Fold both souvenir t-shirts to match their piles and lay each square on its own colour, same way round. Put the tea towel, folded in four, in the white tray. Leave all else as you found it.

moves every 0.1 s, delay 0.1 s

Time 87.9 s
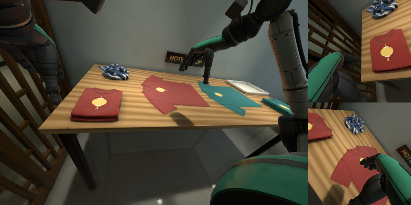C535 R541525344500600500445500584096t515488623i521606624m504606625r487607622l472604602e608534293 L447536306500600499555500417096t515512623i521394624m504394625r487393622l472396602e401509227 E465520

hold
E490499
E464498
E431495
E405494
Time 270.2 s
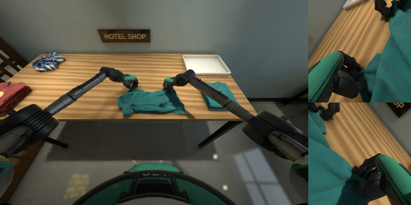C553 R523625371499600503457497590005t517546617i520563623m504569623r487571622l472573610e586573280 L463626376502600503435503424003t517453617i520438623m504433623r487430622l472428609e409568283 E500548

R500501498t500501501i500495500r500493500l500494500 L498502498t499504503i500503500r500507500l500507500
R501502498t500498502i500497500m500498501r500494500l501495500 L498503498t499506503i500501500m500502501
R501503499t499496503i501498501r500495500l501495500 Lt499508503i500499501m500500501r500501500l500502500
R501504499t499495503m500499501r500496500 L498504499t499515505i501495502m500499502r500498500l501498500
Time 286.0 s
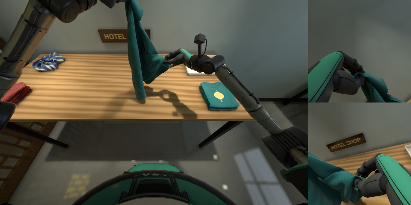C553 R512569368412545517515492599000t516545622i521560626m504560626r487553621l472555610e596576269 L477510367534556575477583449000t517454621i523440625m505443624r487447622l473445609e394549281 E500548

R481485488497494513500 L503466488504507498500
R484488491498494511500 L502472490503506498500e497486501
R489490494499496508500 L501479493502504498500e497489501
R494495497499498504500e500499501 L501488497502502499500
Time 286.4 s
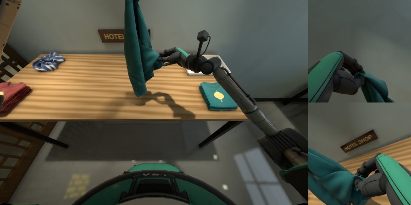C553 R505562363405529508507497600000t516545622i521560626m504560626r487553621l472555610e594578269 L479497362542551575475586456000t517454621i523440625m505443624r487447622l473445609e393544282 E500548

hold
L500499500
hold
hold
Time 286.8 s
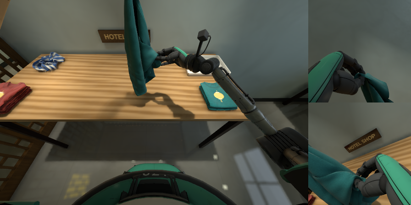C553 R503562363404527507506498600000t516545622i521560626m504560626r487553621l472555610e594578269 L479495362543550575475587457000t517454621i523440625m505443624r487447622l473445609e393544282 E500548

hold
hold
hold
R500499499
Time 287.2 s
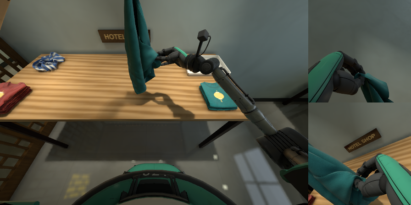C553 R503562363404527507506498600000t516545622i521560626m504560626r487553621l472555610e594578269 L479495362543550575475587457000t517454621i523440625m505443624r487447622l473445609e393544282 E500548

R501500499t503521490i499482493m500490496
R501501500t501511495i499487496m500493497r500502500l500502500
R502502500t500495501i500497499m500499499r500507500l500506500
R502503500t499487502i500502499m500503499r500509500l500505499
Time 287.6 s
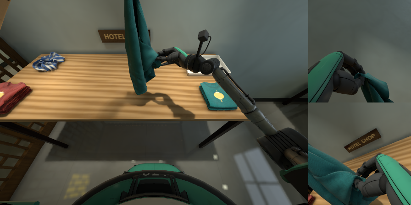C553 R504562363404527507506498600001t516544622i521560626m504559626r487554621l472556610e595578269 L479495362543550575475587457000t517454621i523440625m505443624r487447622l473445609e393544282 E500548

R502503500m500502499l500506500
R502503499t500485502i500508500m500507500r500508500l500508500
R502503499t500494501i500504501m500503501r500504500l500506500
R502503500t500493500i500507500m500508500r500508500l500509500
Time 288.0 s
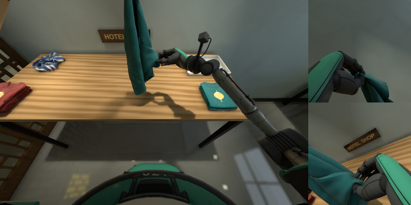C553 R505564363404527507506498600020t515529624i521564625m504564625r487564621l472565609e595578268 L479495362543550575475587457000t517454621i523440625m505443624r487447622l473445609e393544282 E500548

R502503500t500498500i500503500m500503500r500503500l500504500
R502503500t500493500i500508500m500508500r500508500l500508500
R502503500t500498500i500502500m500502500r500502500l500502500
R502503500t500493500i500507500m500507500r500507500l500507500
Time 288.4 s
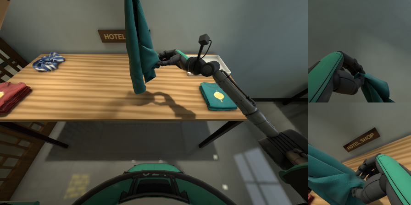C553 R506565363404527507506498600032t515523625i521571625m504571625r487571621l472573609e596578267 L479495362543550575475587457000t517454621i523440625m505443624r487447622l473445609e393544282 E500548

R501503500t500498500i500502500m500502500r500502500l500503500
R501503500t500492500i500507500m500507500r500507500l500507500
R502503499t500497500i500502500m500502500r500502500l500502500
R502503499t500493500i500507500m500507500r500507500l501506500
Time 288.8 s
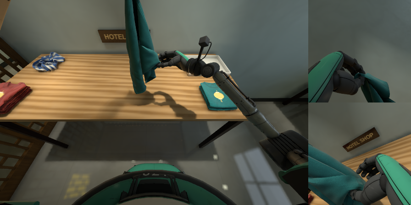C553 R506566363404527507506498600044t515518625i521576625m504576625r487577621l472579609e596578267 L479495362543550575475587457000t517454621i523440625m505443624r487447622l473445609e393544282 E500548

R502502500t500492500i500508500m500508500r500508500l501508500
R502503500
R502502500i500504500
R501501500l500501500
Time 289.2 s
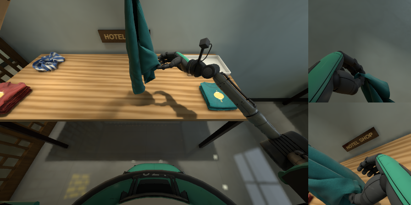C553 R507568363404527507506498600059t515510625i521584625m504584625r487585621l473587609e596578266 L479495362543550575475587457000t517454621i523440625m505443624r487447622l473445609e393544282 E500548

hold
hold
hold
hold
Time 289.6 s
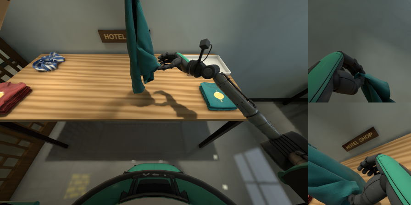C553 R507568363404527507506498600061t515509625i521585625m504585625r487585621l473588609e596578266 L479495362543550575475587457000t517454621i523440625m505443624r487447622l473445609e393544282 E500548

hold
R499499499
hold
hold
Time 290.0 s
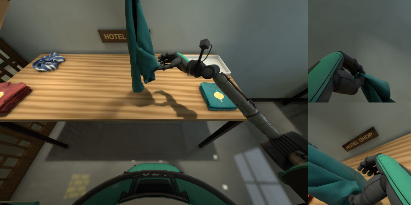C553 R507568363404527507506498600061t515509625i521585625m504585625r487585621l473588609e596578266 L479495362543550575475587457000t517454621i523440625m505443624r487447622l473445609e393544282 E500548

hold
hold
hold
hold
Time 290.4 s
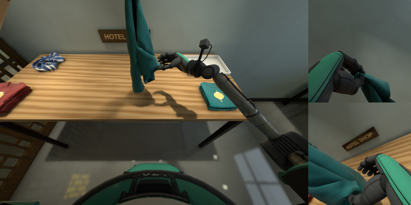C553 R507568363404527507506498600061t515509625i521585625m504585625r487585621l473588609e596578266 L479495362543550575475587457000t517454621i523440625m505443624r487447622l473445609e393544282 E500548

R503502499
R507505499
R511508499
R514511499500500499500
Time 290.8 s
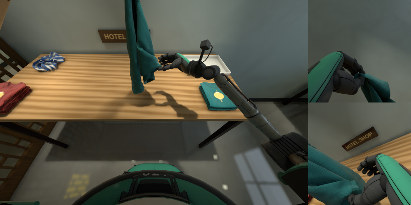C553 R509569362404527507506498600061t515509625i521585625m504585625r487585621l473588609e598578264 L479495362543550575475587457000t517454621i523440625m505443624r487447622l473445609e393544282 E500548

R515511499
R515511499500500499500
R515511499500500499500
R515511499501500499500
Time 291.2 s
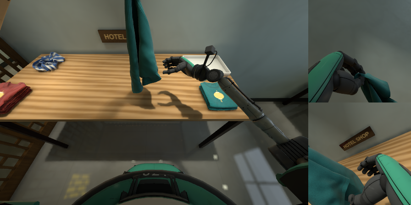C553 R515574362404529507506498600061t515509625i521585625m504585625r487585621l473588609e601578261 L479495362543550575475587457000t517454621i523440625m505443624r487447622l473445609e393544282 E500548

R512509499
R508507499500500499500
R504503499
hold
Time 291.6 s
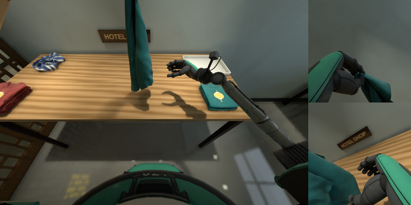C553 R520578362405530507507498600061t515509625i521585625m504585625r487585621l473588609e602578259 L479495362543550575475587457000t517454621i523440625m505443624r487447622l473445609e393544282 E500548

hold
R500499500
hold
hold
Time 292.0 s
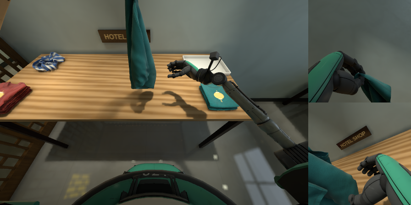C553 R520578362405530507507498600061t515509625i521585625m504585625r487585621l473588609e602577259 L479495362543550575475587457000t517454621i523440625m505443624r487447622l473445609e393544282 E500548

hold
hold
hold
hold
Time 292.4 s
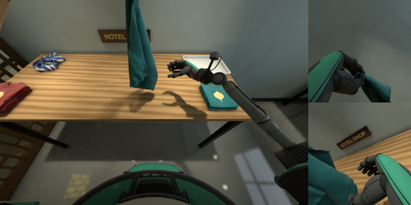C553 R520578362405530507507498600061t515509625i521585625m504585625r487585621l473588609e602577259 L479495362543550575475587457000t517454621i523440625m505443624r487447622l473445609e393544282 E500548

hold
hold
hold
hold
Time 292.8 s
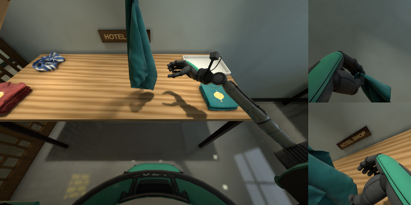C553 R520578362405530507507498600061t515509625i521585625m504585625r487585621l473588609e602577259 L479495362543550575475587457000t517454621i523440625m505443624r487447622l473445609e393544282 E500548

hold
hold
hold
hold
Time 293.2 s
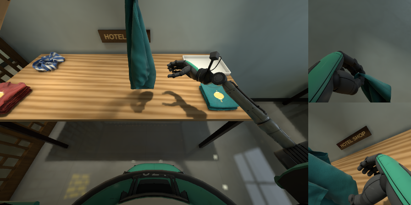C553 R520578362405530507507498600061t515509625i521585625m504585625r487585621l473588609e602577259 L479495362543550575475587457000t517454621i523440625m505443624r487447622l473445609e393544282 E500548

hold
hold
hold
hold
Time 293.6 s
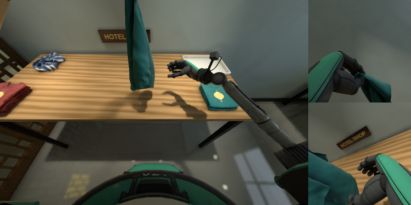C553 R520578362405530507507498600061t515509625i521585625m504585625r487585621l473588609e602577259 L479495362543550575475587457000t517454621i523440625m505443624r487447622l473445609e393544282 E500548

hold
hold
hold
hold
hold
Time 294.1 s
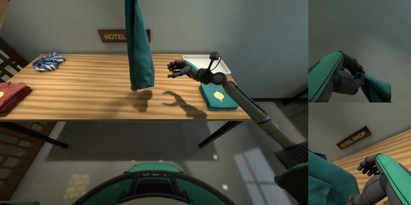C553 R520578362405530507507498600061t515509625i521585625m504585625r487585621l473588609e602577259 L479495362543550575475587457000t517454621i523440625m505443624r487447622l473445609e393544282 E500548

hold
hold
hold
hold
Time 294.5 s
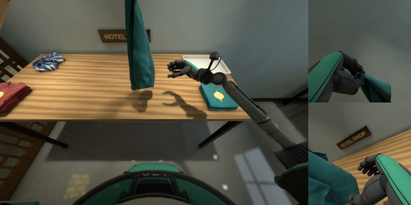C553 R520578362405530507507498600061t515509625i521585625m504585625r487585621l473588609e602577259 L479495362543550575475587457000t517454621i523440625m505443624r487447622l473445609e393544282 E500548

hold
hold
hold
hold
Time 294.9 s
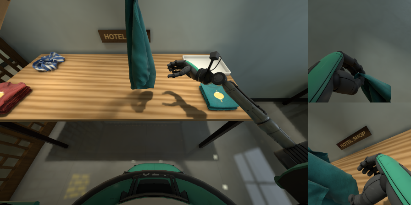C553 R520578362405530507507498600061t515509625i521585625m504585625r487585621l473588609e602577259 L479495362543550575475587457000t517454621i523440625m505443624r487447622l473445609e393544282 E500548

hold
hold
hold
hold
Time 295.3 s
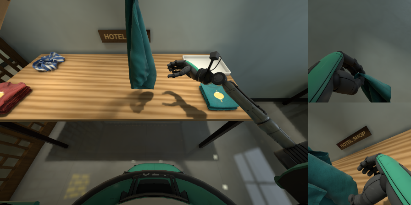C553 R520578362405530507507498600061t515509625i521585625m504585625r487585621l473588609e602577259 L479495362543550575475587457000t517454621i523440625m505443624r487447622l473445609e393544282 E500548

hold
hold
hold
hold
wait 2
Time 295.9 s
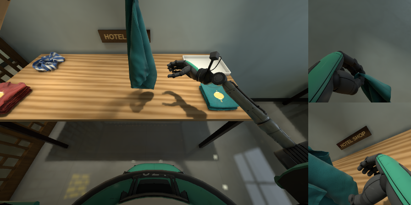C553 R520578362405530507507498600061t515509625i521585625m504585625r487585621l473588609e602577259 L479495362543550575475587457000t517454621i523440625m505443624r487447622l473445609e393544282 E500548

hold
hold
hold
hold
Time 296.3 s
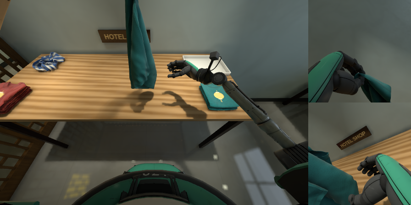C553 R520578362405530507507498600061t515509625i521585625m504585625r487585621l473588609e602577259 L479495362543550575475587457000t517454621i523440625m505443624r487447622l473445609e393544282 E500548

hold
hold
hold
hold
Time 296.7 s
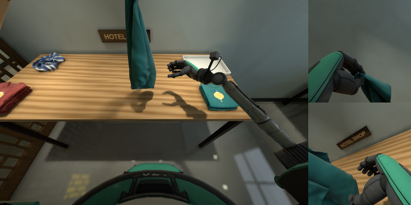C553 R520578362405530507507498600061t515509625i521585625m504585625r487585621l473588609e602577259 L479495362543550575475587457000t517454621i523440625m505443624r487447622l473445609e393544282 E500548

hold
hold
hold
hold
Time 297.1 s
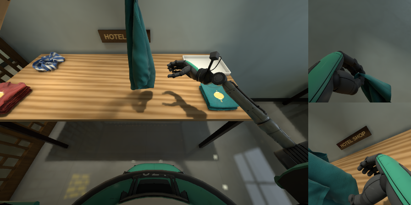C553 R520578362405530507507498600061t515509625i521585625m504585625r487585621l473588609e602577259 L479495362543550575475587457000t517454621i523440625m505443624r487447622l473445609e393544282 E500548

hold
R500501499 L500503502
R500502498 L500508504499500500500
R500504497 L500514507
R501505496500499500500 L500518508499500501500
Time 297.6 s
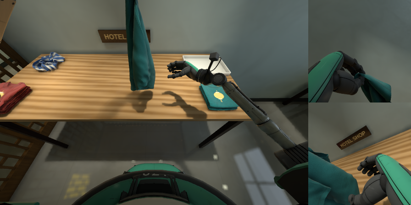C553 R520579361405530507507498600061t515509625i521585625m504585625r487585621l473588609e602578258 L479498364543550575475586456000t517454621i523440625m505443624r487447622l473445609e393545281 E500548

R501507496 L500520507498500501500
R500509495500500499500 L500520505498500501500
R500511494 L500520503
R500512493 L500521501498500501500
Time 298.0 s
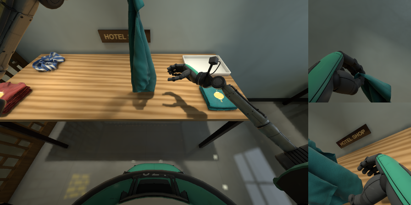C553 R520583359405531506506498600061t515509625i521585625m504585625r487585621l473588609e603579256 L479507366543553574474585454000t517454621i523440625m505443624r487447622l473445609e393549280 E500548

R500513493 L500521500498500501500
R500514492 L500521499498500501500
R500515492 L500520496498501501500
R500516492 L500519493498502502500
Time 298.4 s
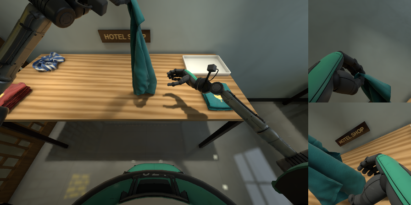C553 R520589356405531506506498600061t515509625i521585625m504585625r487585621l473588609e602580253 L479516366542556572472583452000t517454621i523440625m505443624r487447622l473445609e391552277 E500548

R500517491 L500516488498503502500
R500517489 L500514485498503501500
R500516489 L500509482498503501500
R500513490 L500506480499504501500
